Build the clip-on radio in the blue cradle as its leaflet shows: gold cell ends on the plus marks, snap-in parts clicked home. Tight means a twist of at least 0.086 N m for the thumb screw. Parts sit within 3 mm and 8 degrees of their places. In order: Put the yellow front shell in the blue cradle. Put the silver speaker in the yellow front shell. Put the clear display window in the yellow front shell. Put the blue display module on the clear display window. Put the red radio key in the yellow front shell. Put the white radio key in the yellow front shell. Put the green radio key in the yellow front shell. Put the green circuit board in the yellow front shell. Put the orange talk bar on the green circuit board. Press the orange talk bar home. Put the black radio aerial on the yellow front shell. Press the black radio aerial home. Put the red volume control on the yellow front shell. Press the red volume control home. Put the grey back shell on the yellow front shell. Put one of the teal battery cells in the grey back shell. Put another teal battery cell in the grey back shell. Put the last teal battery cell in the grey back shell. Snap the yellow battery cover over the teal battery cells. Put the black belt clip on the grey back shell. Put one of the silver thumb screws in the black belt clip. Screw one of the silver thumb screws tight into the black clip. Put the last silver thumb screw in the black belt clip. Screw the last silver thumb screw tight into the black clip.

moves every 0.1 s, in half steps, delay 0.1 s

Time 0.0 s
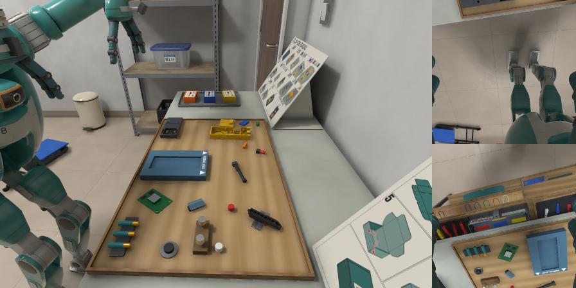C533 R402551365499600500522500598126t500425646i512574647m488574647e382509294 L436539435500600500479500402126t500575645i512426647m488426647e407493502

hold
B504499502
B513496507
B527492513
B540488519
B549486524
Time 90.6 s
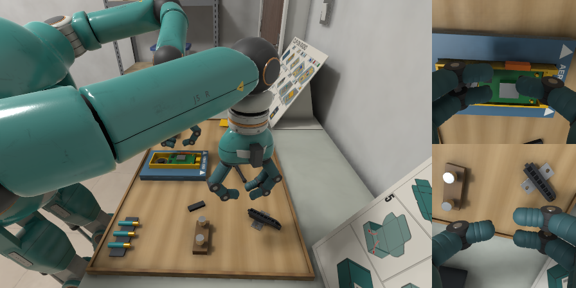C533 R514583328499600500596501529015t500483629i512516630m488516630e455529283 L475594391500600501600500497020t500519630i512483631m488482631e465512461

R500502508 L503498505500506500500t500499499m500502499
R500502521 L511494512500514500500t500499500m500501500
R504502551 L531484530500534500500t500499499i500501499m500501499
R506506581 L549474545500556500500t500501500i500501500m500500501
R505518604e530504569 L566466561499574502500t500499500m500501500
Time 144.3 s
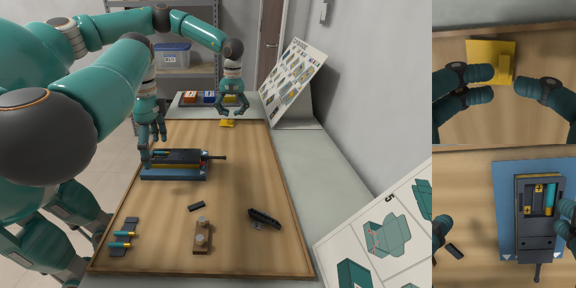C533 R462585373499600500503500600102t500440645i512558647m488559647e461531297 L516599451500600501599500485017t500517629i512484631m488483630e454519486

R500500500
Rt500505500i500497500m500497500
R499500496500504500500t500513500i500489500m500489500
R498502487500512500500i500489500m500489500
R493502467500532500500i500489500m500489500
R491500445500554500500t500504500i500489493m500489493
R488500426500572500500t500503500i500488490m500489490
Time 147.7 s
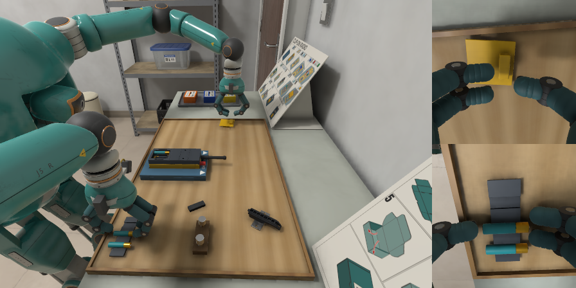C533 R454607327499600500600501498044t500468630i512530630m488530630e431536257 L516599451500600501599500485017t500517629i512484631m488483630e454519486

hold
Rt500501499i500499500m500499500
Rt500502498i500499499m500498499
hold
Rt500503499m500497499
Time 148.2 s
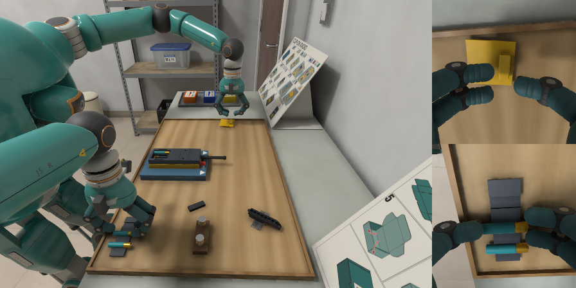C533 R454607327499600500600501498036t500473629i512525630m488527631e431536257 L516599451500600501599500485017t500517629i512484631m488483630e454519486

Ri500499500
hold
Rm500496499
Ri500499500
hold
R500496500
R499488502500498500500
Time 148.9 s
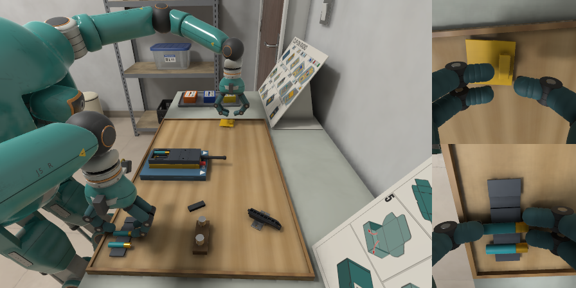C533 R454607327499600500600501498035t500473629i512524630m488527631e431536257 L516599451500600501599500485017t500517629i512484631m488483630e454519486

R501476504500494500500
R502464513500478500500e512478508
R505454526500456500500e526476518
R507454542500434500500e537484530
R508462552500416500500e547494541
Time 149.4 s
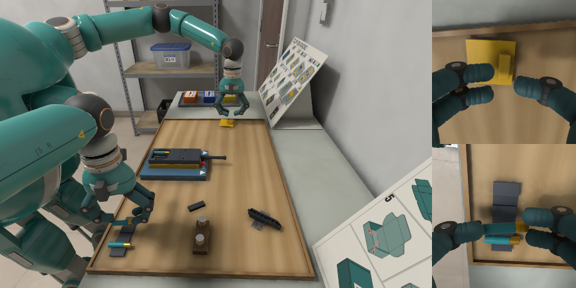C533 R454600329500600500600500509035t500473629i512523630m488527631e434532258 L516599451500600501599500485017t500517629i512484631m488483630e454519486

R511474557500406500500e551500548
R510488559499404502500e551508548
R512494560500404500500e548508551
R510500559500402500500
R510500559500402500500
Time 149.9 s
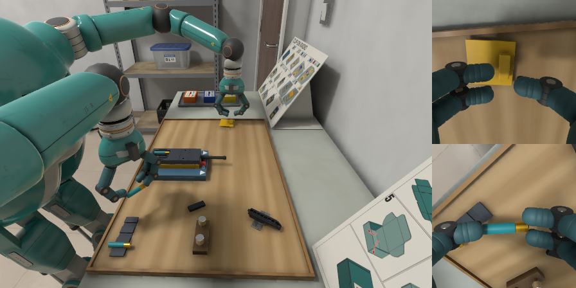C533 R457593345499600500555500584035t500473629i512523630m488527631e446532271 L516599451500600501599500485017t500517629i512484631m488483630e454519486

R510500559500404500500
R510500559502404499500
R510500559502402499500
R511500557500404500500
R509500557500404500500e527494558
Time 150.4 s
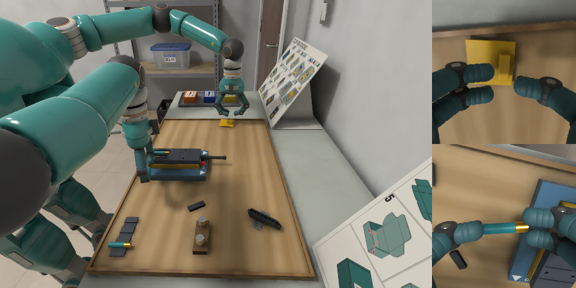C533 R459593362499600501467499595035t500473629i512523630m488527631e456535286 L516599451500600501599500485017t500517629i512484631m488483630e454519486

R508500559500404500500
R510500559501404498500
R511500557501408498500
R508498550500418500500t500503500m500495498
R506500537500438500500
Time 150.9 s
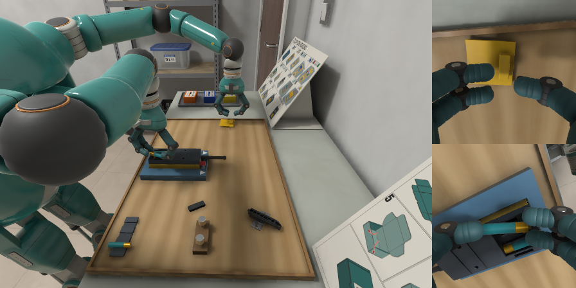C533 R461593376499600500409499542035t500473629i512523630m488527631e463534302 L516599451500600501599500485017t500517629i512484631m488483630e454519486

R505500520500464500500
R502500509502484499500
R499500502502494501500
hold
hold
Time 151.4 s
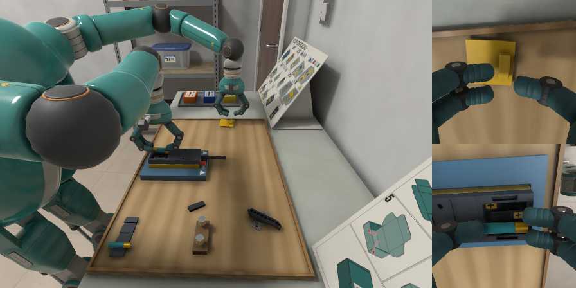C533 R462593383499600500400499503035t500473630i512523630m488527630e464534307 L516599451500600501599500485017t500517629i512484631m488483630e454519486

hold
R500504500
R500510500498498499500
R499514502
R499512502500498500500
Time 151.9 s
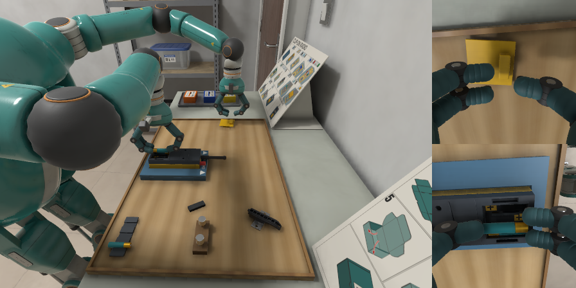C533 R462595383499600499400499502035t500473630i512523630m488527630e464535308 L516599451500600501599500485017t500517629i512484631m488483630e454519486

R500510500
R501508498
hold
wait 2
R500498500t500502499m500497499
R500496500t500500499m500499500
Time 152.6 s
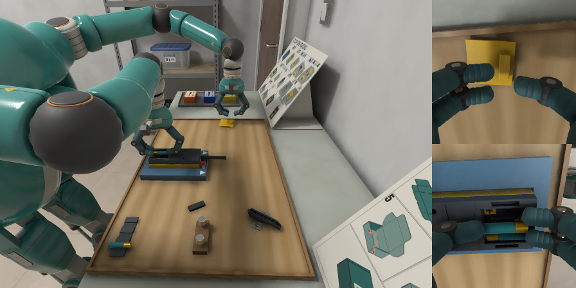C533 R462597383499600500400499502035t500473630i512523630m488527630e464536308 L516599451500600501599500485017t500517629i512484631m488483630e454519486

R500494500t500498500i500502500m500502500
R500492500t500497500i500503500m500503500
R500486500t500494500i500506500m500506501
R500482500t500492505i500514511m500513512
R500490500t500486513i500520517m500518516
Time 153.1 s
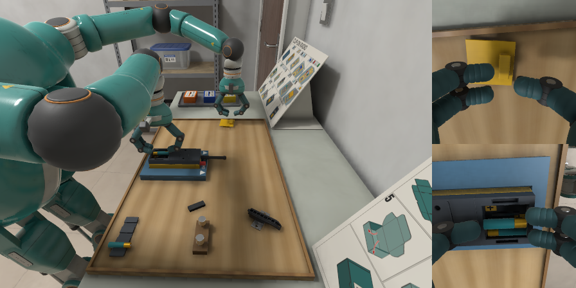C533 R462595383499600500400499502040t500470630i512526630m488529631e464535308 L516599451500600501599500485017t500517629i512484631m488483630e454519486

R500502500t500479514i500525514m500521512
R500498500t500477510i500517507m500519506
R500488500500506500500i500513502
R500478494501522498500
R499476487500540500500t500495499
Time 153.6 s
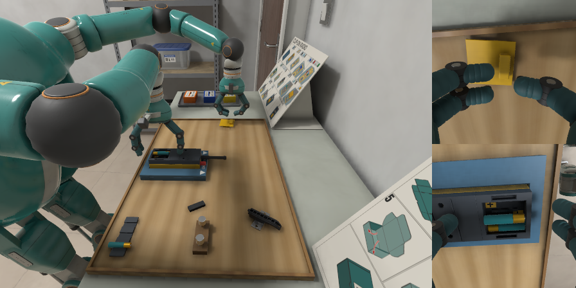C533 R462592383499600500400499504094t500445646i512554646m488557647e464534308 L516599451500600501599500485017t500517629i512484631m488483630e454519486

R499484481500564500500t500498500i500502500e495486480
R499494475500584500500e495490476
R498500472500594500500
R498502472500596500500
R498500472500596500500
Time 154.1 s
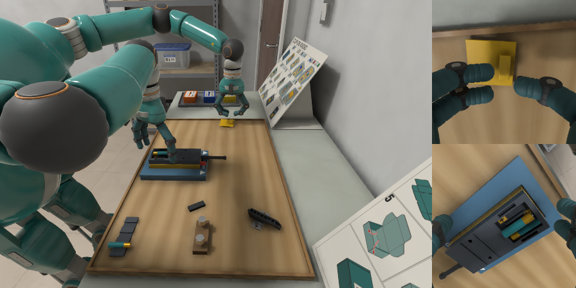C533 R462589377499600500427500568102t500439646i512559647m488559647e463531302 L516599451500600501599500485017t500517629i512484631m488483630e454519486

R498500470500596500500
R499500475500588500500
R500500479500574500500
R499500487499548502500
R500500494500526500500
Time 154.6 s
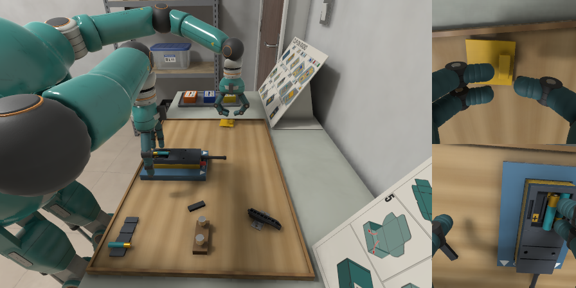C533 R462589370500600500491500600102t500439646i512559647m488559647e460532295 L516599451500600501599500485017t500517629i512484631m488483630e454519486

R499500498500510500500
hold
R500500500
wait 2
R502506501
R502512501
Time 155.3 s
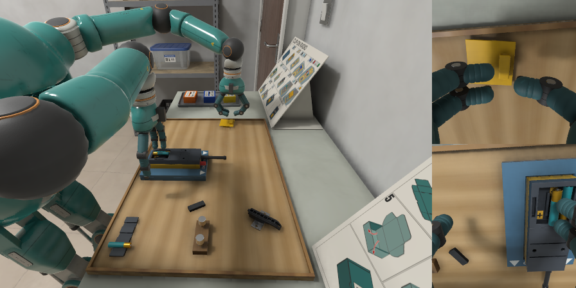C533 R462589369499600500503500600102t500439646i512559647m488559647e460532294 L516599451500600501599500485017t500517629i512484631m488483630e454519486

R500514500
R500512500
R500510500
R500512500
R500518500e498504499
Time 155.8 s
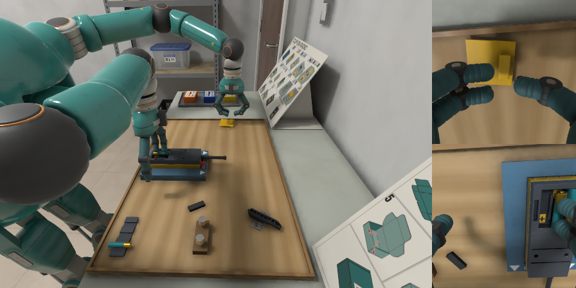C533 R462592369499600500503500600102t500439646i512559647m488559647e460534294 L516599451500600501599500485017t500517629i512484631m488483630e454519486

R500526500e498506499
R499528498
R499528498m500499500
R499528496
R499528498m500498501
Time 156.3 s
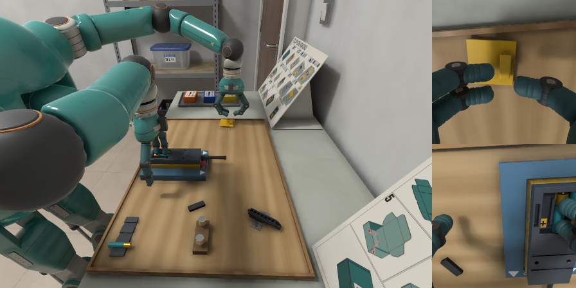C533 R462595370500600503502497600103t500440646i512560646m488560646e459535293 L515599450500600501599500484017t500517629i512484631m488483630e454519486

hold
R499524496i500498502
Rm500498502
R499522496
R499512496
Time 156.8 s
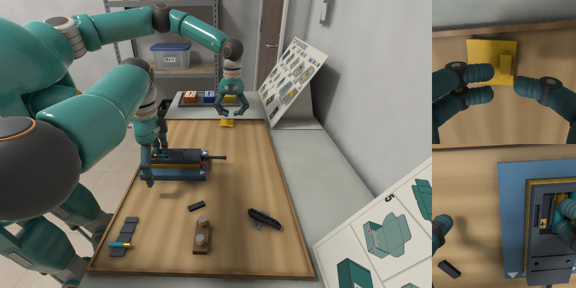C533 R462596370500600505502495600103t500439646i512560645m488560645e459536292 L515599450500600501599500484017t500517629i512484631m488483630e454519486

R499500498i500498502m500497502
R499486498i500497502
R499472498
R500464500
R499462502i500500499m500501499
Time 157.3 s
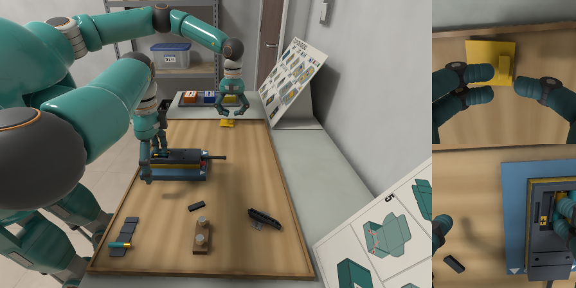C533 R462592369499600501503499600101t500439646i512558648m488558647e460534293 L516599451500600501599500485017t500517629i512484631m488483630e454519486

R500470500i500501499
R500480500
R500492500
hold
hold
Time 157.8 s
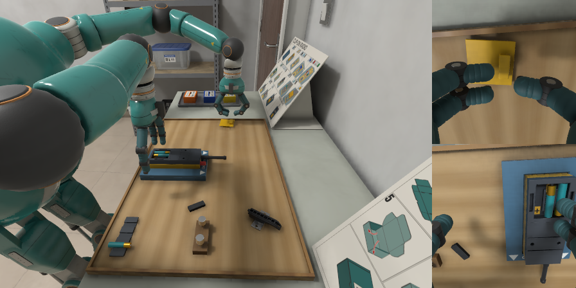C533 R462586369499600500503500600102t500439646i512558647m488559647e460530294 L516599451500600501599500485017t500517629i512484631m488483630e454519486

R500500500
R501500498t500505500i500497500m500496500
R500500494500506500500t500513500i500489500m500488500
R498500485500514500500i500489500m500488500
R494500465500532500500i500489500m500488498
R489502443500554500500t500504500i500489494m500488492
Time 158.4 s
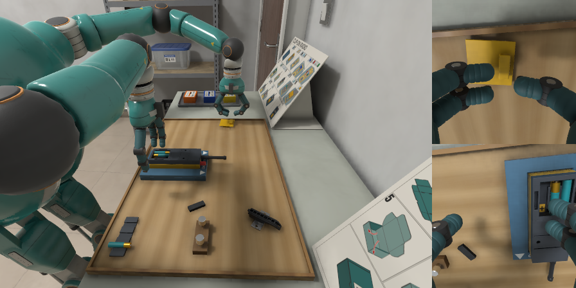C533 R462585367499600500510500599081t500451646i512549647m488548646e459530293 L516599451500600501599500485017t500517629i512484631m488483630e454519486

R485502421500572500500t500503500i500489490m500487487
R483502408500584500500t500505497i500487485m500488487
R482508403500590500500t500508492i500491488m500496493
R482516403500590500500t500509489i500496493m500497495e428486410
R482530405499588502500t500511487i500498498m500499498e423488420
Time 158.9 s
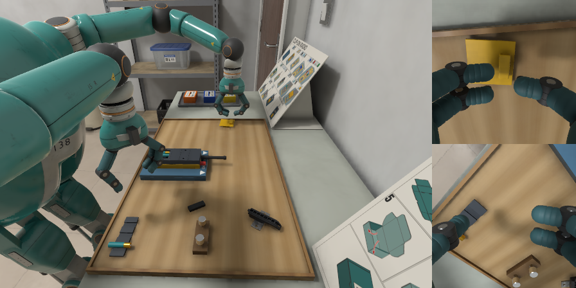C533 R458586347500600500568500573058t500457643i512532633m488532633e447528272 L516599451500600501599500484017t500517629i512484631m488483630e454519486

R484544406499588502500t500507496m500498498
R487546417500578500500t500498502
R486542432500564500500t500499499
R492528456500542500500t500501495
R498514479500522500500t500502497m500499500
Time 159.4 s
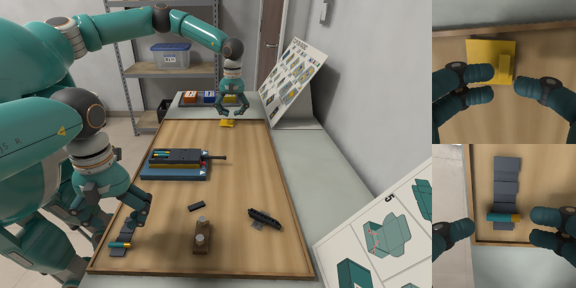C533 R454596324499600500600501507049t500464635i512530631m488530630e427527254 L516599450500600501599500484017t500517629i512484631m488483630e454519486

R500506494t500502500i500498499m500498500
Rt500500501i500500499m500500501
Rt500502499i500499500m500499500
R500500500t500501497i500501500m500501500
R500502500t500501498
R500510500
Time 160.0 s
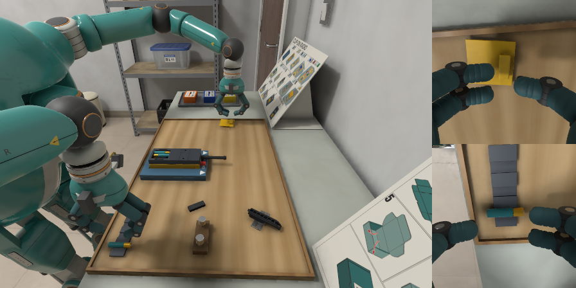C533 R454598321499600500600501497044t500468631i512529630m488529631e425527253 L516599451500600501599500485017t500517629i512484631m488483630e454519486

R500518500
R500524500
R498526499
R500524500
R500520500
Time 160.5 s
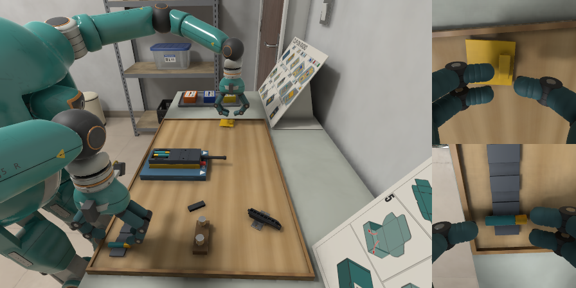C533 R453604321499600500600501498045t500468630i512530630m488530630e425529253 L516599451500600501599500485017t500517629i512484631m488483630e454519486

R500516500
R500512500
hold
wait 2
Rt500506500i500495500m500495500
hold
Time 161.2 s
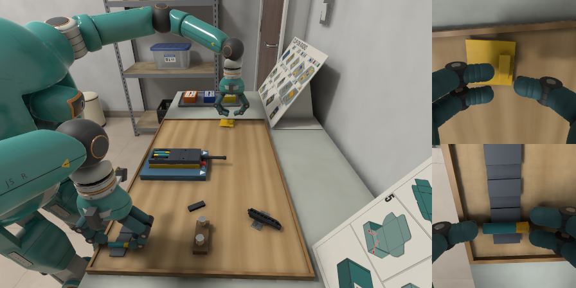C533 R454607321499600500600501498045t500468630i512530630m488530630e425531253 L516599451500600501599500485017t500517629i512484631m488483630e454519486

Rm500495500
Rt500501499i500499500m500499500
Rt500502498i500499499m500498499
hold
Rt500503499i500499500m500497499
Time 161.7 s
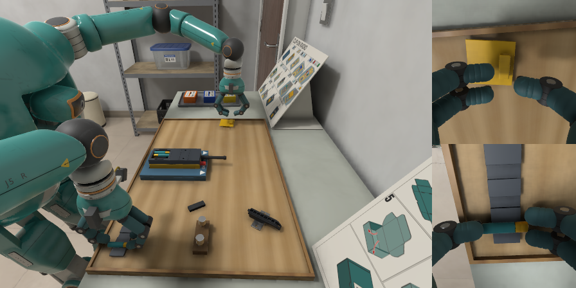C533 R454607321499600500600501498036t500473630i512526630m488527631e425531253 L516599451500600501599500485017t500517629i512484631m488483630e454519486

Ri500499500
hold
Ri500499500m500496499
hold
L500506500
R500496500 L500514500
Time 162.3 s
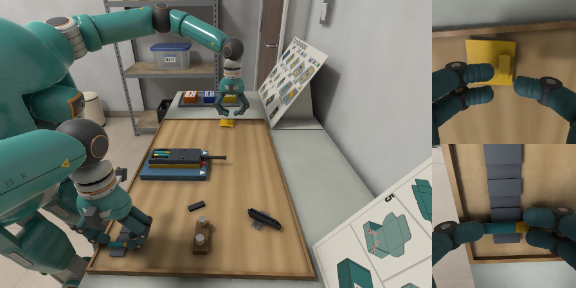C533 R454607321499600500600501498035t500473629i512524630m488527631e425531253 L516599451500600501599500485017t500517629i512484631m488483630e454519486

R499488502 L498522499
R502476507 L500524500
R504466528 L500524500
R507456556 L500522500
R511456584e577502558 L500520500
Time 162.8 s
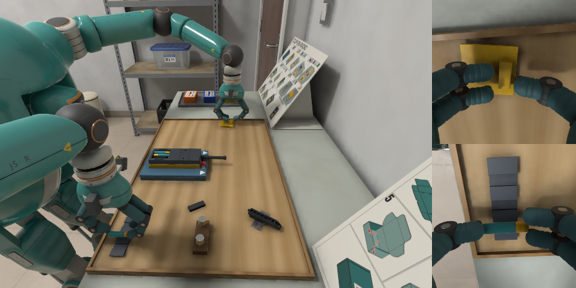C533 R454601325499600500600501498035t500473629i512524630m488527631e427530254 L515605450500600501599500484017t500517629i512484631m488483630e455522485

R517462607 L500514500
R518472618 L500508500
R516484623 L500504500500498500500
R517494621500502500500
R517498621
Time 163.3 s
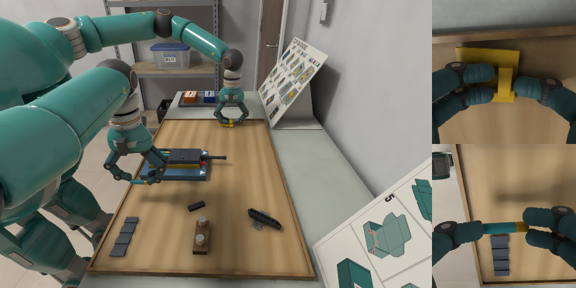C533 R458593355499600500600501498035t500473629i512524630m488527631e451533277 L515607450500600501599500485017t500517629i512484630m488483630e455523485

R516500617
R514500602e536502598
R511500576e523498573
R506500545t500503500m500495498e511498541
R503500520
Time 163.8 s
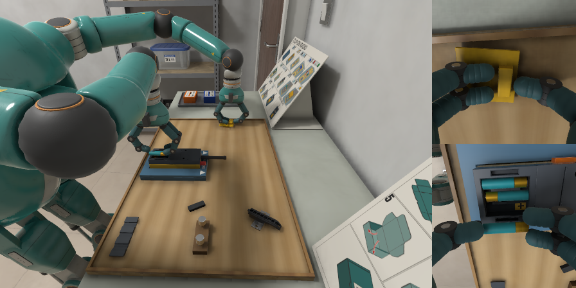C533 R461593381499600499600501497035t500473629i512524630m488527631e463536305 L515607450500600501599500485017t500517629i512484630m488483630e455523485

Lt500501501
hold
hold
R500506500
R500512500
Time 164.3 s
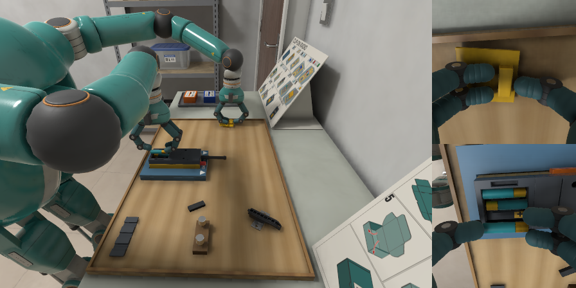C533 R462593382499600500600501497035t500473630i512524630m488527631e464535307 L515607450500600501599500485017t500518630i512484630m488483630e455523485

R501514498 Li500499501
R502512499
R502508501
R500506500
R500504500
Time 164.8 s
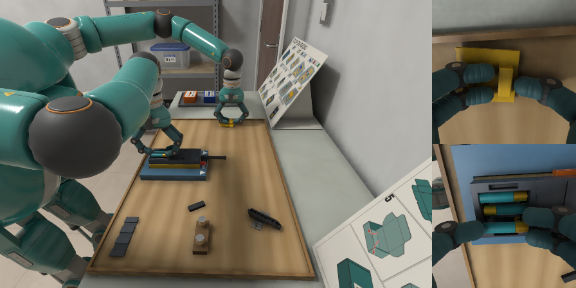C533 R462596382499600500600501497035t500473630i512524630m488527631e463537307 L515607450500600501599500485017t500518629i512484630m488483630e455523485

hold
hold
R500498500t500502499i500499500m500496499
Rt500501500i500499500m500499500
R500494500t500499500i500501500m500501500
R500490500t500497500i500503500m500502500
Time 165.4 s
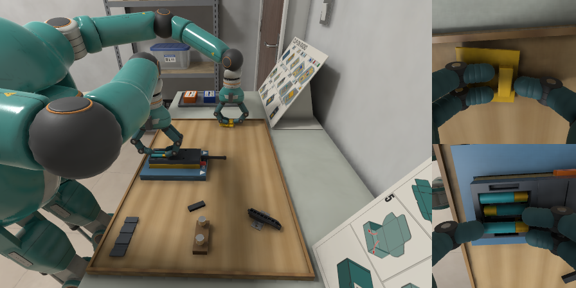C533 R462596382499600500600501497035t500473630i512523630m488527631e463537307 L515607450500600501599500485017t500518630i512484630m488483630e455523485

R500484500t500496500i500505500m500504500
R500482500t500492503i500511506m500510507
R500492500t500490510i500514515m500517516 Li500498501
R500502500502498501500t500479515i500519515m500522514
R500500500t500475512i500520510m500522509
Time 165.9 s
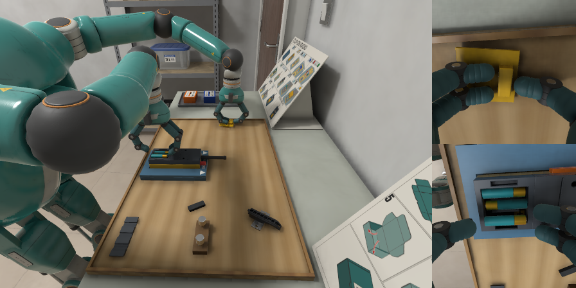C533 R462593382500600500600500497053t500466634i512534636m488537638e463536307 L515607450500600501599500485017t500518630i512484630m488483630e455523485

R501488498500496500500i500519504m500514502
R500478494500482500500
R499476487500462500500t500496499
R500486477500438500500
R501496469500418500500
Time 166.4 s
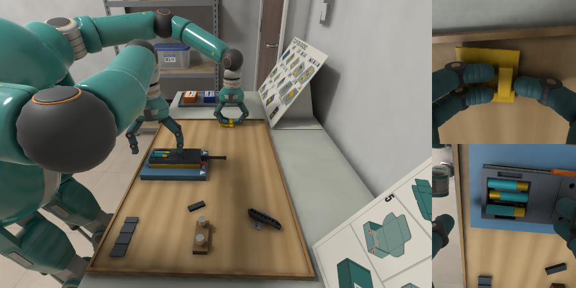C533 R462589380499600501598501518101t500441646i512559647m488559646e463534305 L515607450500600501599500485017t500518629i512483631m488483630e455523485

R500500465498408499500
R500500465498404499500
R502500465500402500500e489490466
R499500466500404500500
R501500469500412500500
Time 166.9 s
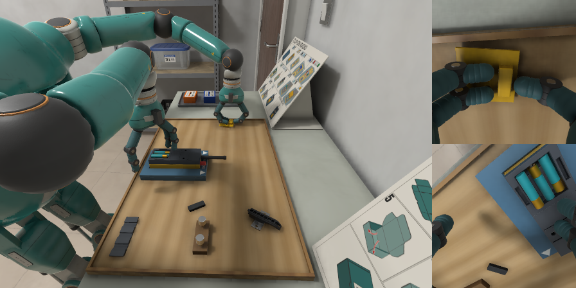C533 R462589371499600500550500587101t500440645i512559647m488559646e461532296 L515607450500600501599500485017t500518629i512483630m488483630e455523485

R500500473500424500500
R501500482500450500500
R500500492500474500500
hold
R500502500498498499500
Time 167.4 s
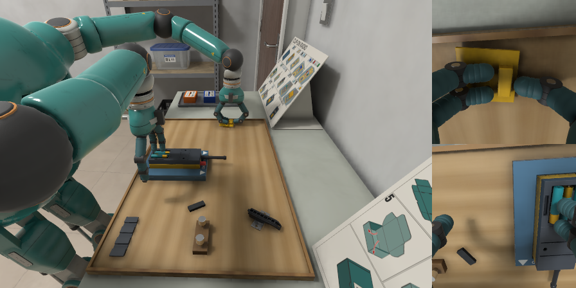C533 R462589366499600501504499600101t500440645i512559647m488559646e458532290 L515607450500600501599500485017t500518629i512483630m488483630e455523485

hold
R500500500500500500500
R500500500
R500506500
R502512501
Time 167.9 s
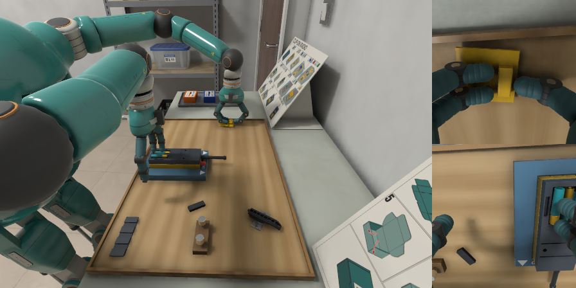C533 R462589366499600500503500600101t500440645i512559647m488559646e458532290 L515607450500600501599500485017t500518629i512483631m488483630e455523485

R502512501
R500510500
R500510500 Li500499501
R500514500
R500518500
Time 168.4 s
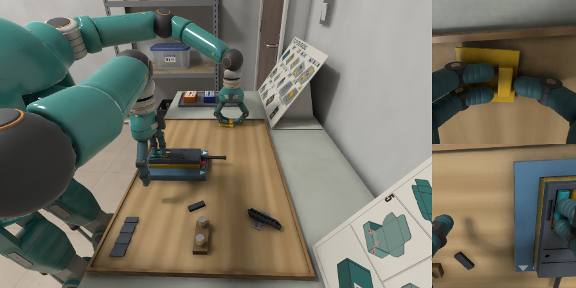C533 R462592366499600500503500600102t500440645i512559646m488559646e458534290 L515607450500600501599500485017t500518630i512483631m488483630e455523485

R500526500 Lt500501500i500499501
R501530498m500499501
R501530498i500498501
R499526498
R499526498m500498501 Lt500499500
